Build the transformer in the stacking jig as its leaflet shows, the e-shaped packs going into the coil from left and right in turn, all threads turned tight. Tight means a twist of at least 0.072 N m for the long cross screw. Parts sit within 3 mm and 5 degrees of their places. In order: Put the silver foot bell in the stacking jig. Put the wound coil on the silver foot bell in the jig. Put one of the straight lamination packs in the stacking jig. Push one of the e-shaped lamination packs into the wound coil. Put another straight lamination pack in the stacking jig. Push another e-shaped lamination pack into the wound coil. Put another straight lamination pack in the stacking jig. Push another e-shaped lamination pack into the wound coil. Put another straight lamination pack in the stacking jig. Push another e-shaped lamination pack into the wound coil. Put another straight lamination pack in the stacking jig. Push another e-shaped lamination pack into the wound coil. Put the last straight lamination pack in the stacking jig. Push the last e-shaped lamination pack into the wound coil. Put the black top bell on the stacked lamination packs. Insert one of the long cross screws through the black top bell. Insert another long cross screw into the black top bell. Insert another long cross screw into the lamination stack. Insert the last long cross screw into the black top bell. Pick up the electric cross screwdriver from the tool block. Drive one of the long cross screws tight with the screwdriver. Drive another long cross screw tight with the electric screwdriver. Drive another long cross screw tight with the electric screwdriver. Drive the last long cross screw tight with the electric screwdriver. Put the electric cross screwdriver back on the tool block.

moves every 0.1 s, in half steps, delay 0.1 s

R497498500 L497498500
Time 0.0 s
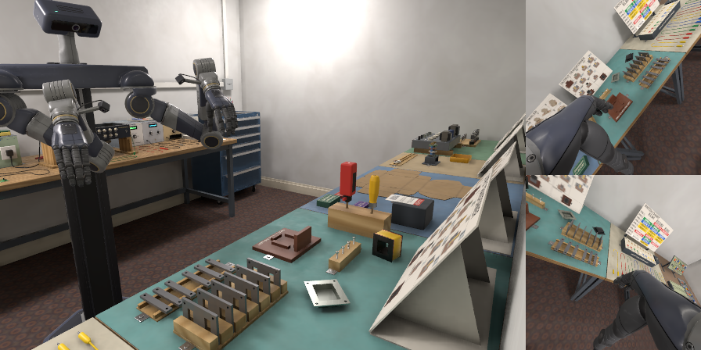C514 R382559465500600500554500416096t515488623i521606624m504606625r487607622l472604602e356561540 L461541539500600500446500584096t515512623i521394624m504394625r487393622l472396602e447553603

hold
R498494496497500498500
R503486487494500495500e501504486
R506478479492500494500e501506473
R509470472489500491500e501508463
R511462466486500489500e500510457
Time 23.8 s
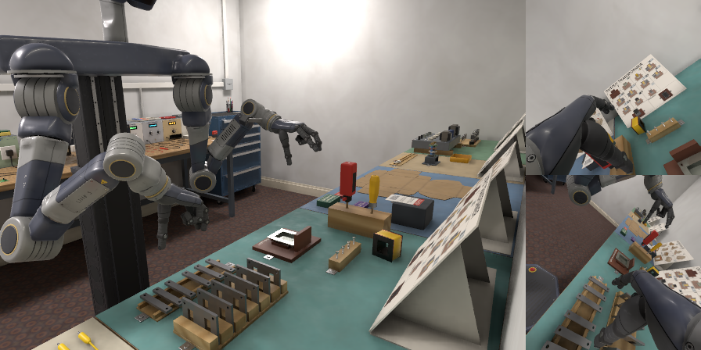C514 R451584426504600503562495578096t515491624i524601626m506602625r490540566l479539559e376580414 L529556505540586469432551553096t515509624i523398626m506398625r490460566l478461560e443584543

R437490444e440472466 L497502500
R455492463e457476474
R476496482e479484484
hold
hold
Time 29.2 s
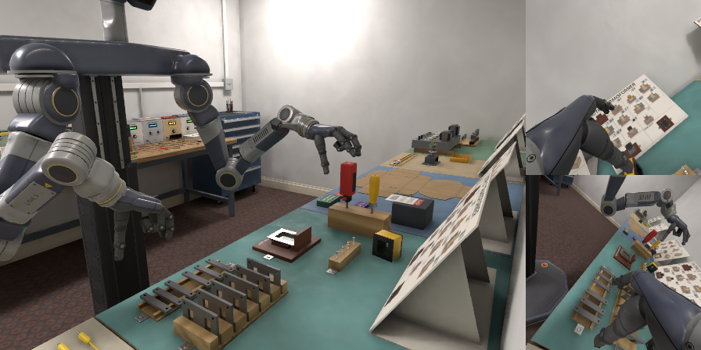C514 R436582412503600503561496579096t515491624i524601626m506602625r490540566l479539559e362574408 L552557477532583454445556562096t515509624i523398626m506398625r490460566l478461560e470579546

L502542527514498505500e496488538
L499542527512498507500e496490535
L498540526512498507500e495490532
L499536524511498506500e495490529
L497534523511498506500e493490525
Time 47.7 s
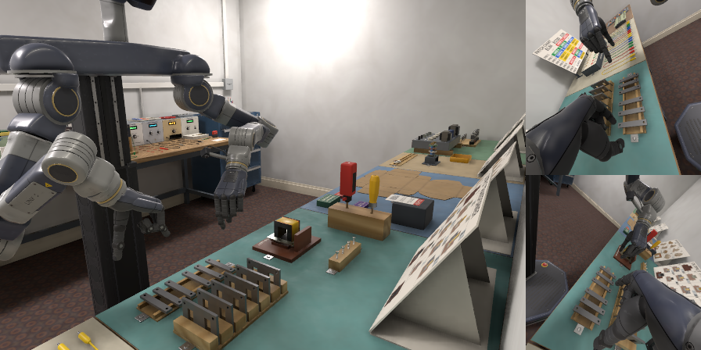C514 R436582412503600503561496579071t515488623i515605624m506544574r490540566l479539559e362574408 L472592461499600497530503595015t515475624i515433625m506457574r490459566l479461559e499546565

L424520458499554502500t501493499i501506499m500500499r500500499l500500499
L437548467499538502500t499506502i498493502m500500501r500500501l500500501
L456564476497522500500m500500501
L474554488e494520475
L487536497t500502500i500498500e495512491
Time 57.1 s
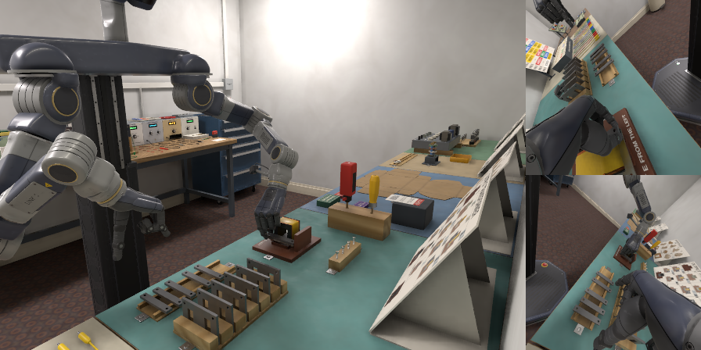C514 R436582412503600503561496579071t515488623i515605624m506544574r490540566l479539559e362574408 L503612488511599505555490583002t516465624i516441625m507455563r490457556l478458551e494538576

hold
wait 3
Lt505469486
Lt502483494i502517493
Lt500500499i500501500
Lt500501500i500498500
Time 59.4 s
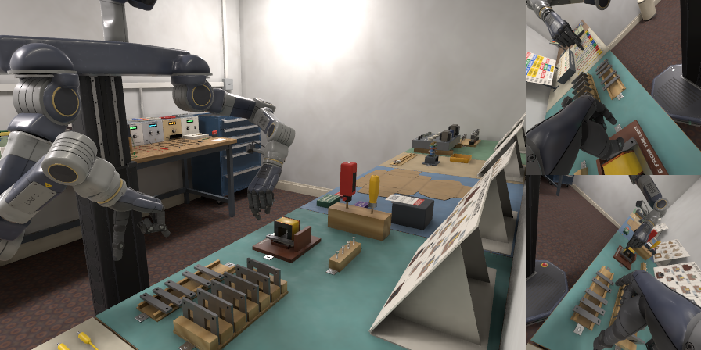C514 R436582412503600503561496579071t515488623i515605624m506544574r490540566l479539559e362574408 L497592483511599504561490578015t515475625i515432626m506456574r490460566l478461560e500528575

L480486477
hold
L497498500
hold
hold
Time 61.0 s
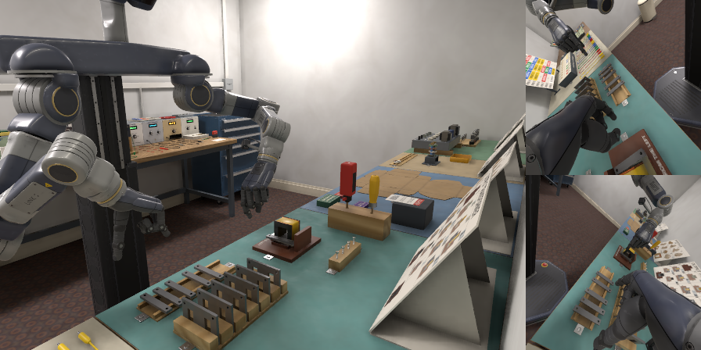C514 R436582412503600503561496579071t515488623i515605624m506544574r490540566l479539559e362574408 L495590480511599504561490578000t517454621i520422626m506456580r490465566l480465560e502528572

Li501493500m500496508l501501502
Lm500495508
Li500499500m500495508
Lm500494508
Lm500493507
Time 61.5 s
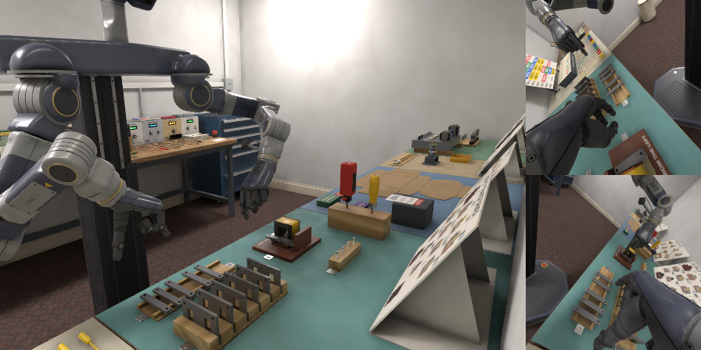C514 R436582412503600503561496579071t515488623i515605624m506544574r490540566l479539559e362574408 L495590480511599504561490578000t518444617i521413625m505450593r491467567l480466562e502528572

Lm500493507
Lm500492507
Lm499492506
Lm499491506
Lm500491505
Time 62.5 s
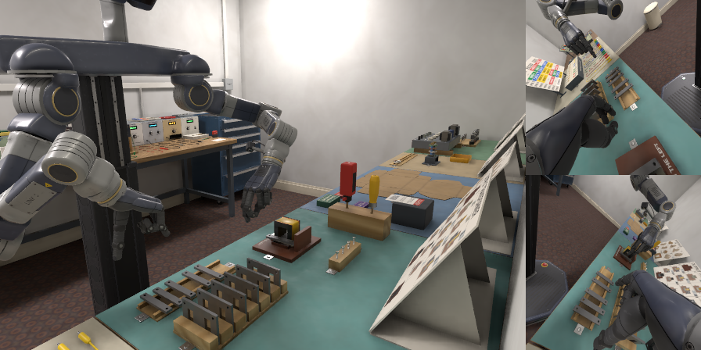C514 R436582412503600503561496579071t515488623i515605624m506544574r490540566l479539559e362574408 L496590468501600494562504579009t518444617i521413625m505427613r491467567l480466562e504535566

L515500405473502525500m500497503
L515500403473500525500m500497503
L515502403473500525500m500498503
L515514413476500522500m500497503
L511532427482500516500m500497503e496538431
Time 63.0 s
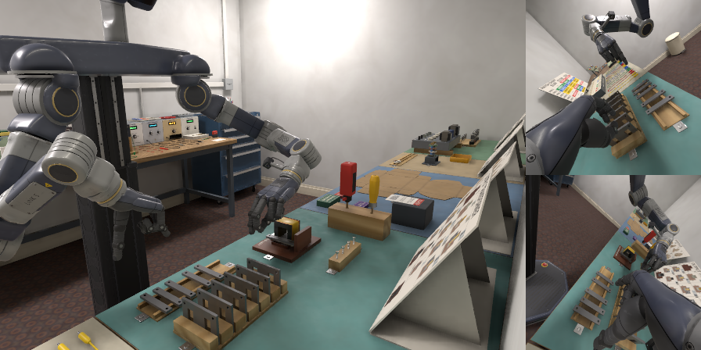C514 R436582412503600503561496579071t515488623i515605624m506544574r490540566l479539559e362575408 L500591444480594473558534574011t518444617i521413625m504423618r491467567l480466562e506547550

L506540449490500510500m500497503
L502536471m500497503
L500522490498498499500m500497503
L500510497m500496503
Lm500496502
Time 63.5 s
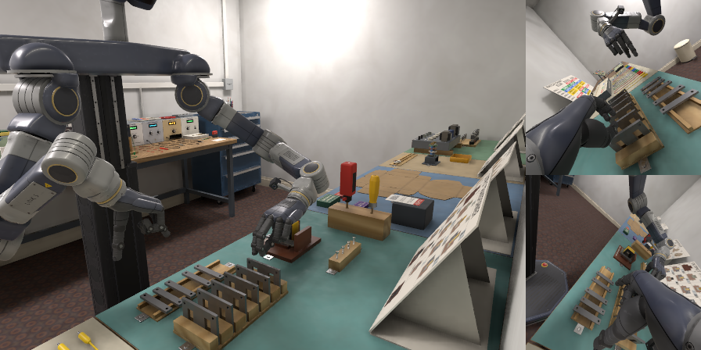C514 R436582412503600503561496579071t515488623i515605624m506544574r490540566l479539559e362574408 L501599433474591467556542571013t518444617i521413625m504418623r491467567l480466562e505554538

Lm500496502
hold
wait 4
L500498503
hold
hold
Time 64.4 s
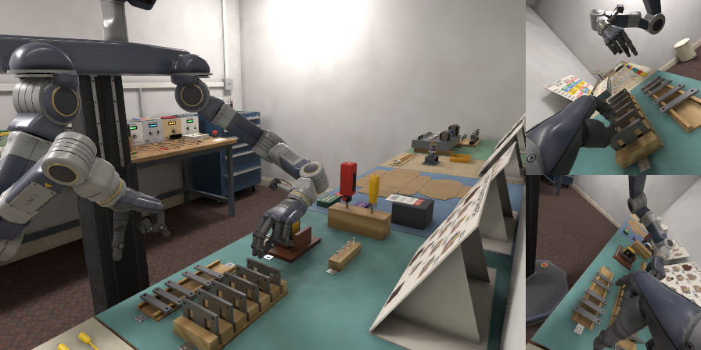C514 R436582412503600503561496579071t515488623i515605624m506544574r490540566l479539559e362574408 L501599433474591467556542572016t518444617i521413625m504413625r491467567l480466562e505555538

hold
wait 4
L497514500
L497530500
L497538500
L499538502e495510491
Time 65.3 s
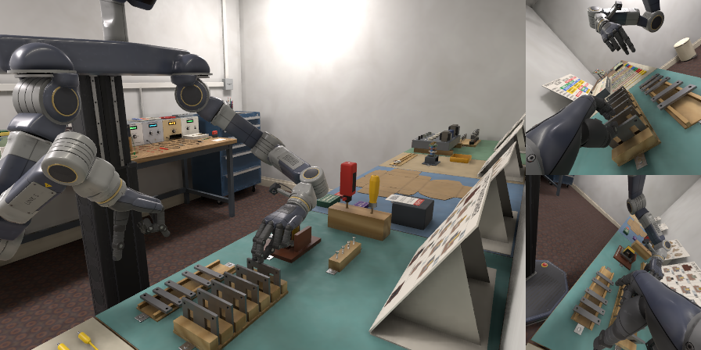C514 R436582412503600503561496579071t515488623i515605624m506544574r490540566l479539559e362574408 L501604433474591467556542571016t518444617i521413625m504413625r491467567l480466562e504556537

L499534502
L497526500
L497514500
hold
hold
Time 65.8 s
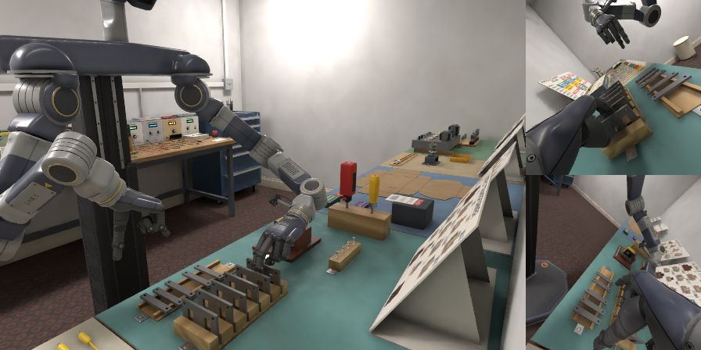C514 R436582412503600503561496579071t515488623i515605624m506544574r490540566l479539559e362574408 L501611433474591467556542572016t518444617i521413625m504413625r491467567l480466562e502559535

Lt501499499
Lt501498499
Lt501497498
Li500502500m500503500
Lt501500500i500511500m500510500
Lt503492494i501509501m500510500
Lt504487491i501509501m500510500
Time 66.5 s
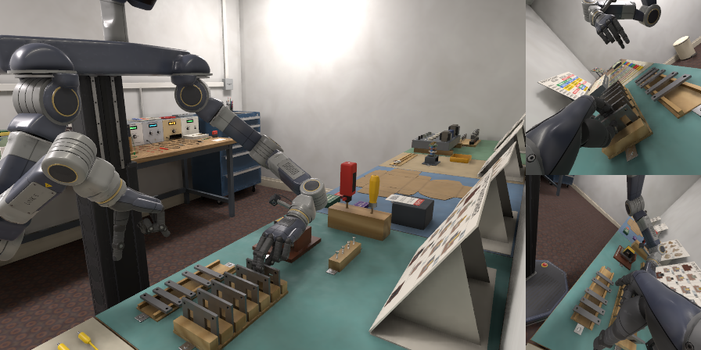C514 R436582412503600503561496579071t515488623i515605624m506544574r490540566l479539559e362574408 L501611433474591467556542572011t519443616i521417625m504417625r491467567l480466562e502559535

Lt503484487i500509500m500506500
Lt502483487i499510500
Lt501483487i499511499m499505499
Lt500483487m499508498
Lm500510498
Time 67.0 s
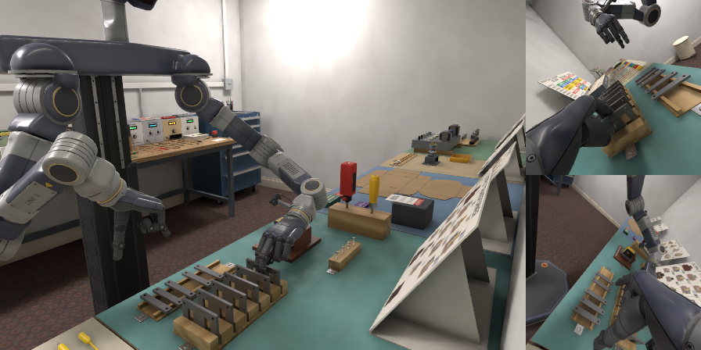C514 R437582412503600503561496579071t515488623i515605624m506544574r490540566l479539559e362574408 L501611434474591467556542572000t521437613i521424627m504425626r491467567l480466562e502559535

Lt500484487m500512497
Lt499485489m501513496
Lt499486490
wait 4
L497478498
L497454498
L497436498e517476511
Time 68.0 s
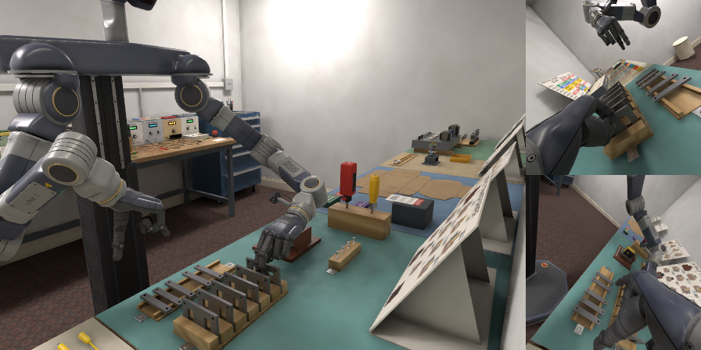C514 R437582412503600503561496579071t515488623i515605624m506544574r490540566l479539559e362574408 L501606433474591467556542571000t519438614i521425627m504426626r491467567l480466562e503558536

L499426502e520470513
L500408510504492501500e523460526
L502398517510484500500e526448538
L503416532521468499500e524434554
L506442545530454498500e522420563
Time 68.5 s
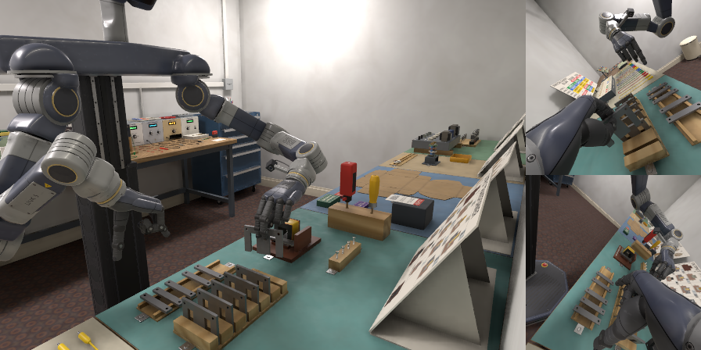C514 R436582412503600503561496579071t515488623i515605624m506544574r490540566l479539559e362575408 L502586436477593470550537578000t520438614i521425627m503428625r491467567l480466562e508549542

L506462551534448499500e520408559
L506474551536446500500e518398545
L506480551536446503500e516392525
L509482550535446504500e511394511
L512482550532446507500e507404508
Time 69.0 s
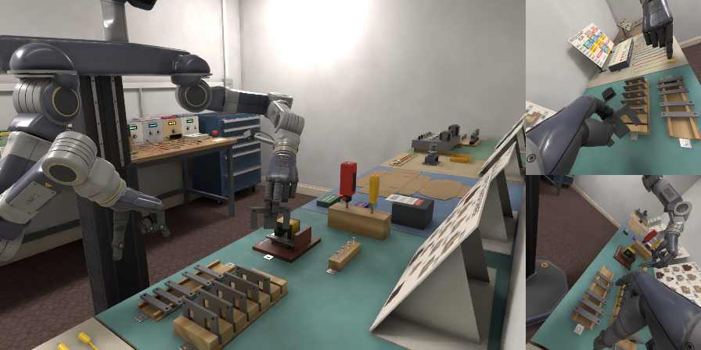C514 R436582412503600503561496579071t515488623i515605624m506544574r490540566l479539559e362574408 L504578450487599494505507600000t520438614i521425627m503428625r491467567l480466562e513523556

L512484550533446510500e502422501
L513488548532446515500e499438502
L514488547528444516500e496448499
L516490548526444518500e494458505
L516492548524444521500e492468507
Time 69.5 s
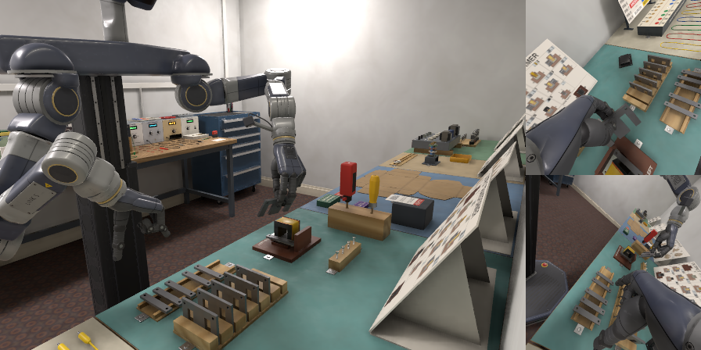C514 R436582412503600503561496579071t515488623i515605624m506544574r490540566l479539559e362574408 L508575464473596513457476587000t520438614i521425627m503428625r491467567l480466562e513502557

L519494550520444523500e489476514
L521498552519444525500e488482519
L521500552516444525500
L522500553513444525500
L523502556508444526500
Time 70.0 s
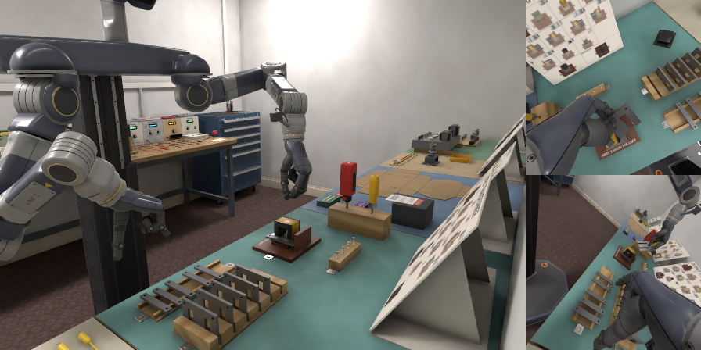C514 R436582412503600503561496579071t515488623i515605624m506544574r490540566l479539559e362574408 L513574478446584507429450549000t520438614i521425627m503428625r491467567l480466562e510496562

L523504556505444526500e476504537
L524506557503442525500e473502538
L525510560502442524500e468508544
L527512564500442523500e466512544
L527514566498442522500e459516549
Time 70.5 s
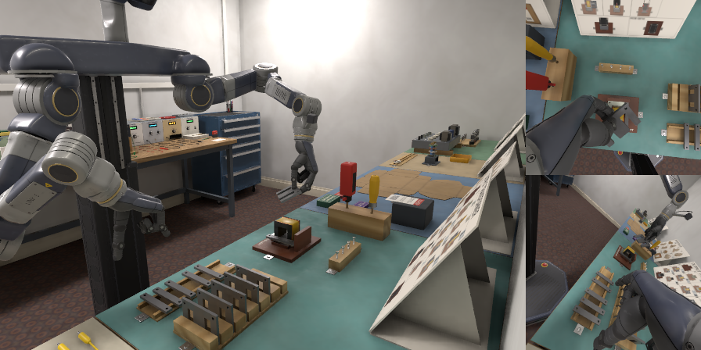C514 R437582412503600503561496579071t515488623i515605624m506544574r490540566l479539559e362575408 L519575492432569475428431507000t520438614i521424627m503428625r491467567l480466562e502498574

L529520573498440516500e454516550
L529526576497440513500e450514548
L528536572496442512500e452516542
L522546560495448509500
L510558536498466506500
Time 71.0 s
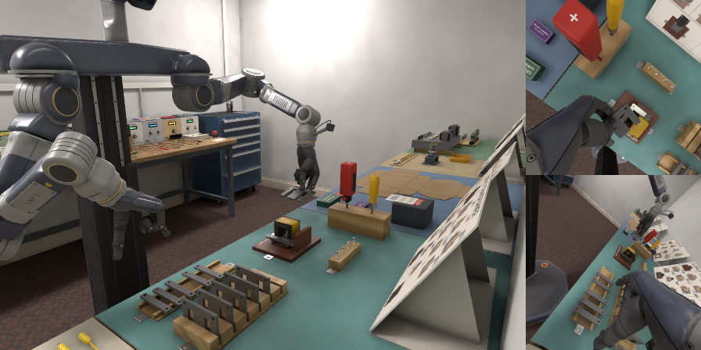C514 R436582413503600503561496579071t515488623i515605624m506544574r490540566l479539559e362575408 L528585511449557435447420471000t520438614i521424627m503428625r491467567l480466562e487504588

L497564510500482503500
L491564493
L490558487e516528489
L489546489e512522491
L491534493e508522493
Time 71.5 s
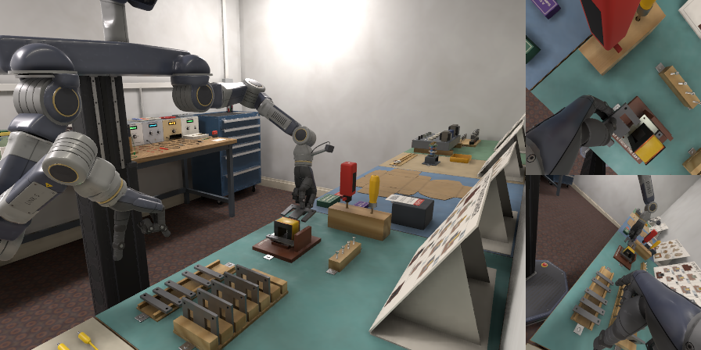C514 R437582412503600503561496579071t515488623i515605624m506544574r490540566l479539559e362575408 L528600511454556431451419467000t520438614i521424627m503428625r491467567l480466562e488512588

L494520495e506510495
L497508498
hold
hold
L497498500
hold
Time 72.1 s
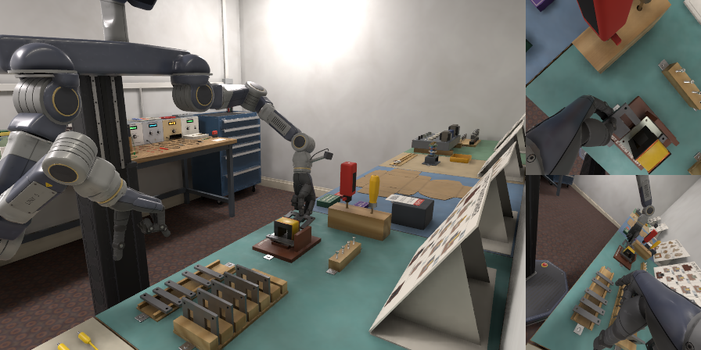C514 R437582412503600503561496579071t515488623i515605624m506544574r490540566l479539559e362574408 L527604510454556431451420467000t520438614i521424627m503428625r491467567l480466562e490515586

hold
hold
L497496500498498499500
L497496498
L497498498500500500500
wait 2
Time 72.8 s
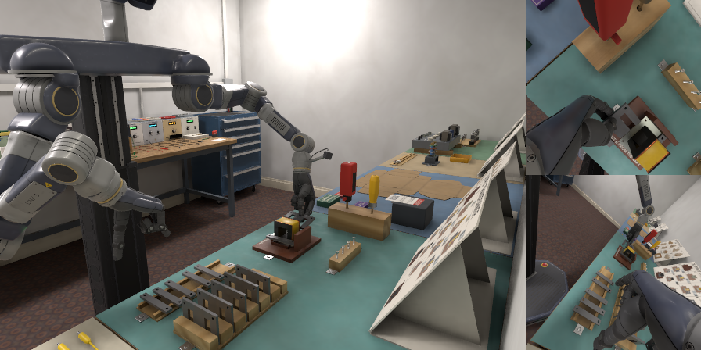C514 R437582412503600503561496579071t515488623i515605624m506544574r490540566l479539559e362574408 L527604510454556431451420467000t520438614i521424627m503428625r491467567l480466562e490515587

hold
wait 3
L499504489493496502500
L500510477486494505500
L498514473485494503500
L497512475486494505500
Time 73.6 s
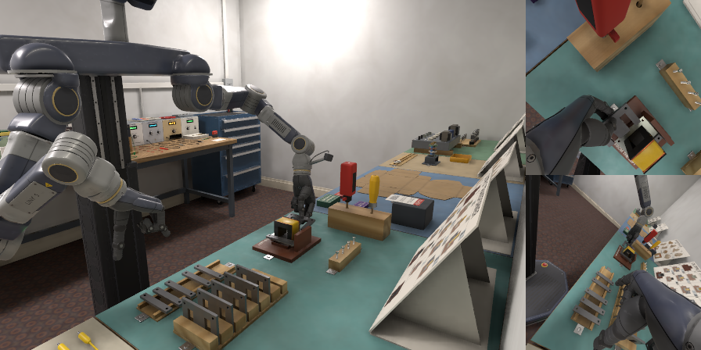C514 R437582412503600503561496579071t515488623i515605624m506544574r490540566l479539559e362574408 L527605507455552427453417470000t520438614i521424627m503428625r491467567l480466562e489518587

L493508479490496503500
L489504484496498502500
L485502483496500502500
L482502478496500502500
L483502479498500503500
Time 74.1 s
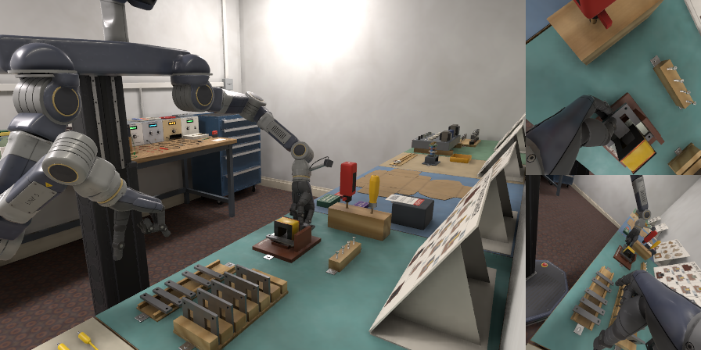C514 R437582412503600503561496579071t515488623i515605624m506544574r490540566l479539559e362574408 L525608501456544422456413475000t520438614i521424627m503428625r491467567l480466562e489525586

L485502483499500502500
L491500493
L494498498e504496498
Le504494498
hold
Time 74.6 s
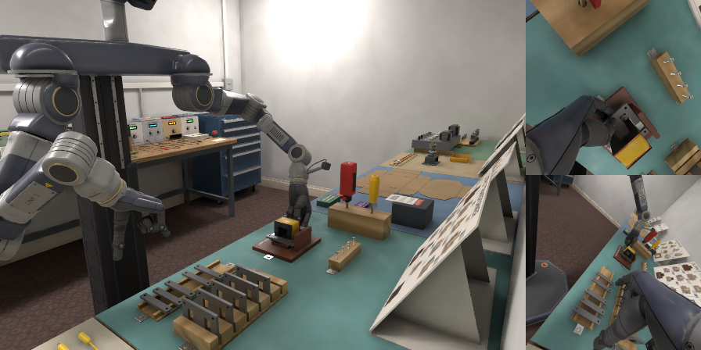C514 R437582412503600503561496579071t515488623i515605624m506544574r490540566l479539559e362574408 L523608498455543421458413477000t520437614i521424627m503428625r491467567l480466562e489525585

hold
hold
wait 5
Lt500502501i500502500m500496500
Lt498514508i500495500m500491500
Lt497521510i500493500m500491500
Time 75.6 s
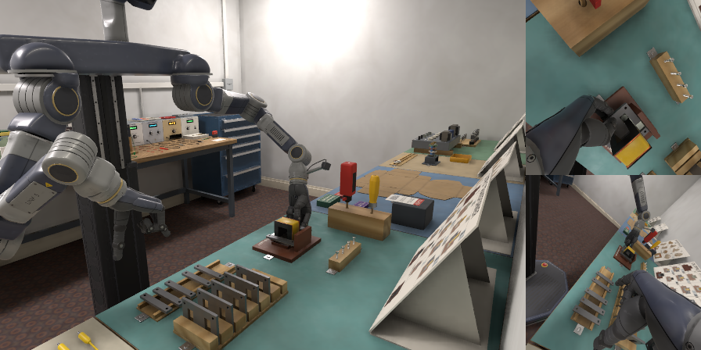C514 R437582412503600503561496579071t515488623i515605624m506544574r490540566l479539559e362574408 L523608498455543422458413477000t520439615i521423627m503426625r491467567l480466562e489525585

Lt497518508i500493500m500492500
Lt499500500i500497500m500492500
Lt501491496i500504500m500491500
Lt502489495i500510499m499491500
Lm499491501
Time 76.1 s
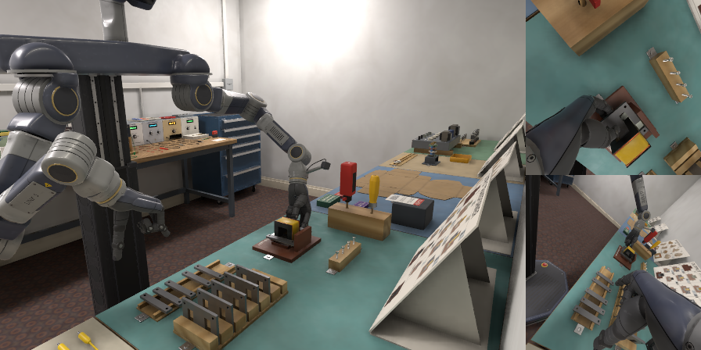C514 R436582412503600503561496579071t515488623i515605624m506544574r490540566l479539559e362574408 L522608498455543421458413477015t518449620i521417627m504420625r491467567l480466562e490525585

hold
Li500503500m499492502
Lt500499500
Lm500493502
Lm500494501
L499502502
L506506505511502506500m500494499
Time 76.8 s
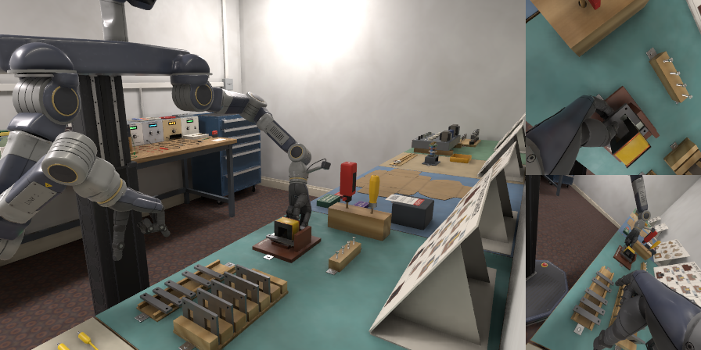C514 R436582412503600503561496579071t515488623i515605624m506544574r490540566l479539559e362574408 L523608498455543422457413476008t519444618i521423626m503420626r491467567l480466562e490525585

L514512508523502513500
L520510513528502516500m499493498
L522502514529502515500m499490499
L514492511520502510500m498487501
L505484506m498487502
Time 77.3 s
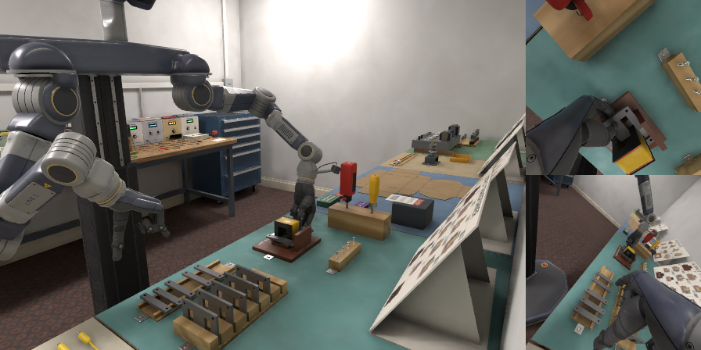C514 R436582412503600503561496579071t515488623i515605624m506544574r490540566l479539559e362574408 L526609500449552431466414461006t519444619i521424626m503423624r491467567l480466562e499519577

L496486499m499497502
L489492491m501505501e506488495
L487496485m502508500e509492492
L486498482m501507499
L488498483
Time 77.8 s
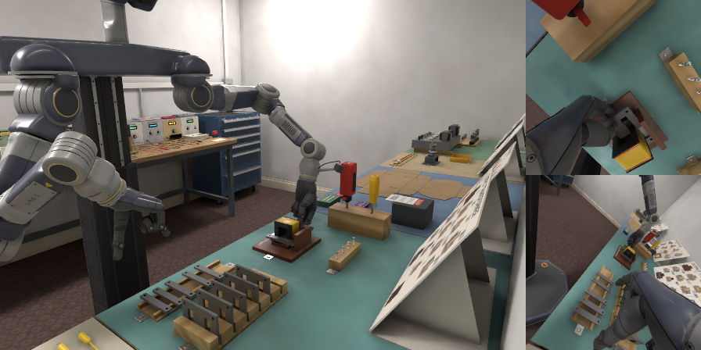C514 R436582412503600503561496579071t515488623i515605624m506544574r490540566l479539559e362575408 L525607499448553433468415458009t519444619i521424626m503416626r491467567l480466562e502516575

L488498486
L490498490
L492498494
hold
hold
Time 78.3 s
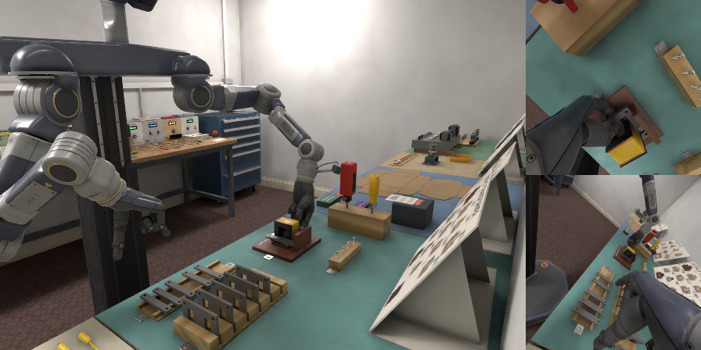C514 R436582412503600503561496579071t515488623i515605624m506544574r490540566l479539559e362575408 L523607495448553433468415458008t519444619i521423626m503420625r491467567l480466562e503516574

hold
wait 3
L509500512
L517500523
L512498520
L504496508
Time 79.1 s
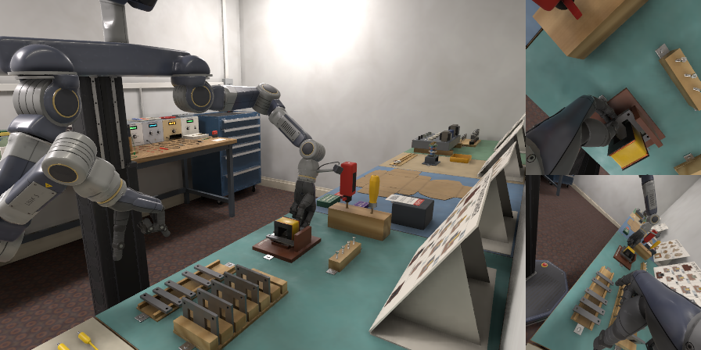C514 R437582412503600503561496579071t515488623i515605624m506544574r490540566l479539559e362575408 L525607498448553433468415458008t519444619i521423626m503420625r491467567l480466562e502517575

L497496498
L491498493t500500499
L489500489m501500500
L489500489
L489498489
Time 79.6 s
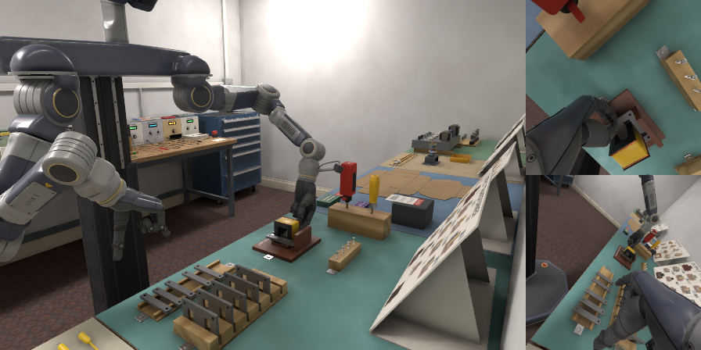C514 R437582412503600503561496579071t515488623i515605624m506544574r490540566l479539559e362575408 L525607497448553433467415458007t519444618i521425626m503420625r491467567l480466562e502517575

L489498489
L491498493
hold
hold
hold
